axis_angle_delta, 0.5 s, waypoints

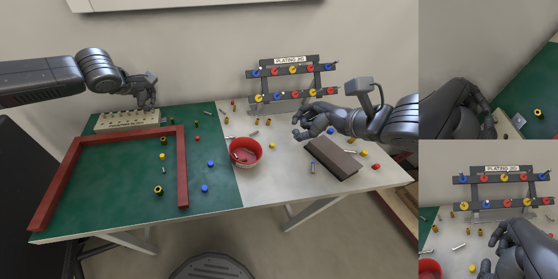R 490 -171 82, 10 56 -82, 99 -17 0, 11, tips 18 29 106, 18 66 108, 6 43 74, -10 40 66, -21 39 59. L 587 268 52, 8 -2 -100, -100 0 -8, 0, tips 17 -36 106, 19 -54 108, 7 -45 62, -10 -42 56, -22 -41 51. Base. Camera 161 10 406, 64 9 -76, 12 -99 -2

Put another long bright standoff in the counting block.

right position: 5.5 -12.4 -3.0; rotation: -0.84 0.22 -0.49 15.6; thumb: 0.0 0.0 0.0; index: 0.0 0.0 0.0; middle: 0.0 0.0 0.0; ring: 0.0 0.0 0.0; little: 0.0 0.0 0.0
left position: 0.2 0.4 -0.2; rotation: 0.97 -0.25 0.02 0.7; gripper: 0.0; thumb: 0.1 -0.6 -0.2; index: 0.1 0.6 -0.3; middle: 0.0 0.0 0.0; ring: 0.0 0.0 0.0; little: 0.1 0.1 0.1
base: 0.0 0.0 0.0
